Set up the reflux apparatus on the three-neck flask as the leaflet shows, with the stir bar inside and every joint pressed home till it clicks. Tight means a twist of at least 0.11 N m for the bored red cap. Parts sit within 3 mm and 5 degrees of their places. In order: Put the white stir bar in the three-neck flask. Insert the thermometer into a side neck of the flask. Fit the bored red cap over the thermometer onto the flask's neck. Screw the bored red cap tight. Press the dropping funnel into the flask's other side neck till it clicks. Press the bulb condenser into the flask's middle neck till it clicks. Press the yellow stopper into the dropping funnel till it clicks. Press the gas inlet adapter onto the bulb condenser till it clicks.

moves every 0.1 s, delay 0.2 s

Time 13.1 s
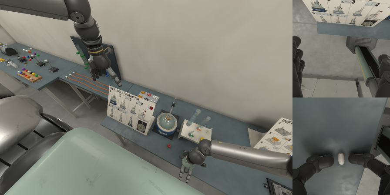C550 R569709271500600500473500404020t500480629i523602629m500518630r477602629e625589250 L451588349500600499590500457126t500576645i523426647m500426647r477426647e401493296

Rt500503500m500495500
Rt500503500m500495500
Rt500503500m500495500
Rt500504500m500495500
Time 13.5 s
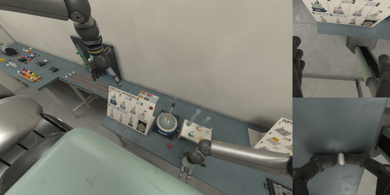C550 R569709271500600500473500404010t500485629i523602629m500512631r477602629e625589250 L451588349500600499590500457126t500576645i523426647m500426647r477426647e401493295

R500501499t500500499m500499499
Rt500501498i500497503m500496497r500497503
Rt500501498i500494505r500494505
R501500499t500503499m500495498
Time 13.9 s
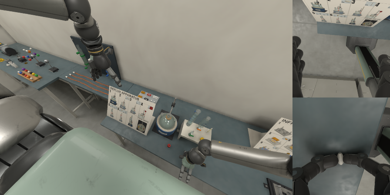C550 R569709271500600500473500404006t500486629i523602629m500510631r477602629e625589250 L451588349500600499590500457126t500576645i523426647m500426647r477426647e401493296

Ri500494505r500494505
Ri500494505r500494505
Ri500493505r500493505
hold
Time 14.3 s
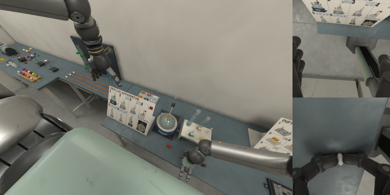C550 R570709271500600500473500404005t500486628i523596634m500509630r477596634e625589250 L451588349500600499590500457126t500576645i523426647m500426647r477426647e401493296

Ri500498501r500498501
R500497499i500497502r500497502
R500494499i500496502m500495498r500496502
R500490499
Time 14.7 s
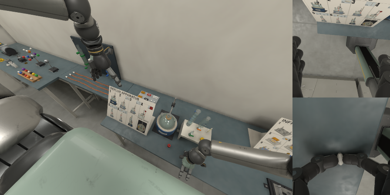C550 R570709271500600500473500404005t500486628i523590639m500509630r477590639e625589250 L451588349500600499590500457126t500576645i523426647m500426647r477426647e401493296

R500488499
R498483504i500497502r500497502
R495476510
R492469516
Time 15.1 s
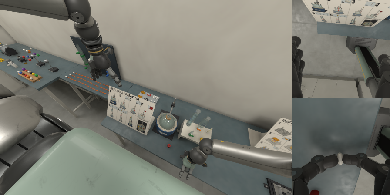C550 R570704271500600500473500404005t500486629i523586641m500509630r477586641e626587250 L451588349500600499590500457126t500576645i523426647m500426647r477426647e401493296

R490463523
R489460527
R487460528e491476524
R487461530e489476524
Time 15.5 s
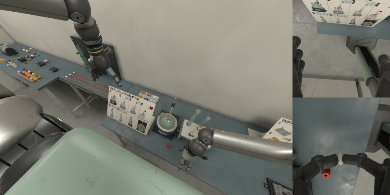C550 R566690280500600500473500404005t500486629i523584643m500509630r477584643e625581255 L451588349500600499590500457126t500576645i523426647m500426647r477426647e401493296

R487462531e487477523
R487462533e486477522
R486463535e484477522
R486467535500501500500e481471523
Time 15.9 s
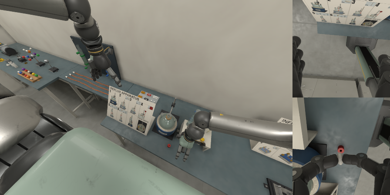C550 R560673294500600500473500404005t500486629i523583643m500509630r477583643e621571265 L451588348500600499590500457126t500576645i523426647m500426647r477426647e401493295

R486468537e478468523
R486470539e476475521
R486473540e475481520
R486478541e470476520
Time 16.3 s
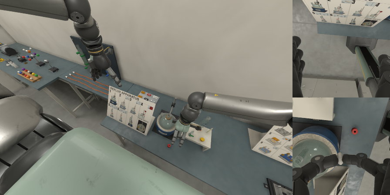C551 R554658311500600500472500404005t500486629i523583643m500509630r477583643e613558275 L451588348500600499590500457126t500576645i523426647m500426647r477426647e401493295

R486485543e466482520
R488494540e468494517
R491506531e472505514
R496511519
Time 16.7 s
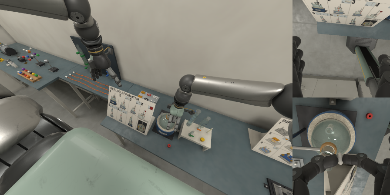C550 R547649330500600499472499404005t500486629i523583643m500509630r477583643e600549283 L451587348500600499590500457126t500576645i523426647m500426647r477426647e401493295

R499513507
R501512499
hold
hold
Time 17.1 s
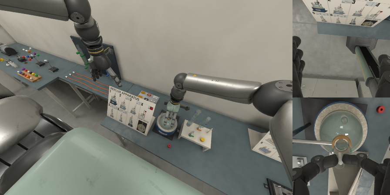C551 R546654337500600499472499404005t500486629i523583643m500509630r477583643e591552287 L451588348500600499590500457126t500576645i523426647m500426647r477426647e401493295

hold
hold
hold
hold
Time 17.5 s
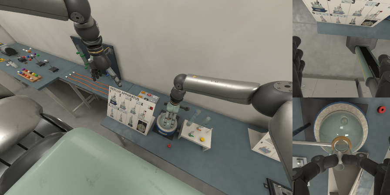C551 R545656337500600500472500404004t500487629i523583643m500508630r477583643e591553288 L451588348500600499590500457126t500576645i523426647m500426647r477426647e401493295

hold
hold
R501499497
hold
hold
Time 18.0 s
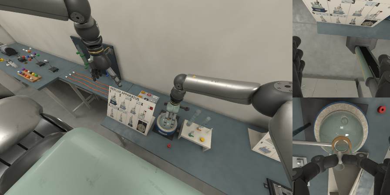C551 R545656337500600500472500404004t500487629i523583643m500508630r477583643e591553287 L451588348500600499590500457126t500576645i523426647m500426647r477426647e401493295

R501499498
hold
R500499498
R498500498
R497501497
R498501497
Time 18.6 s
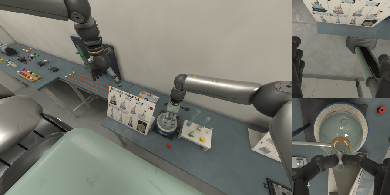C551 R545656336500600500472500404004t500487629i523583643m500508630r477583643e592553287 L451588348500600499590500457126t500576645i523426647m500426647r477426647e401493295

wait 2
Ri500500499r500500499
Rt500501499i500500499m500499499r500500499
Rt500499500i500501500m500501500r500501500
Ri500501500r500501500
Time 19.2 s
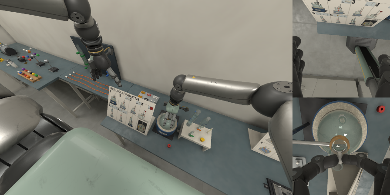C551 R545656336500600500472500404004t500487629i523583643m500508630r477583643e591553287 L451588348500600499590500457126t500576645i523426647m500426647r477426647e401493295

Rt500498500m500501500
Rt500497500i500505497m500505500r500505497
Rt500494500i500511493m500508500r500511493
Rt500495500i500515490r500515490
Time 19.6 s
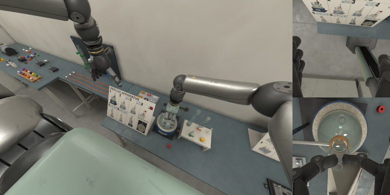C551 R545656336500600500472500404006t500485629i523584643m500509630r477584643e591553287 L451588348500600499590500457126t500576645i523426647m500426647r477426647e401493295

Rt500497500i500512491r500512491
hold
Ri500504497r500504497
R500492499i500504496r500504496
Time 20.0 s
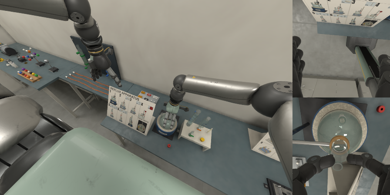C551 R545656336500600500472500404018t500481629i523598634m500516630r477598634e591553287 L451588348500600499590500457126t500576645i523426647m500426647r477426647e401493295

R500485499
R501482499i500503497r500503497
R501484498
R501489498
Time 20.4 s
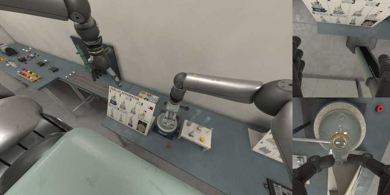C551 R545652336500600500472500404018t500481629i523601631m500517630r477601631e592551287 L451588348500600499590500457126t500576645i523426647m500426647r477426647e401493295

hold
hold
hold
Rt500499502m500502502
Rt500488511m500513510
